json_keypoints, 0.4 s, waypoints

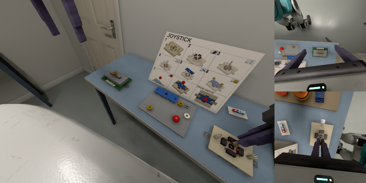R 387 -254 86, 0 0 -100, -98 20 0, 8. L 355 415 330, 0 0 -100, 0 100 0, 128. Base. Camera 140 35 445, 59 30 -75, 45 -89 0
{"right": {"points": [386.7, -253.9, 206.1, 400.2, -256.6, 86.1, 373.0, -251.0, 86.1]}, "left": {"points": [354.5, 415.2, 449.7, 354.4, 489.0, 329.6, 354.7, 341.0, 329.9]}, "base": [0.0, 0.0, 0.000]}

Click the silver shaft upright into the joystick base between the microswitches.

{"right": {"points": [383.4, -258.8, 195.7, 393.4, -260.8, 75.7, 373.8, -256.8, 75.7]}, "left": {"points": [354.7, 415.2, 449.6, 354.5, 489.1, 329.5, 354.8, 341.1, 329.7]}}
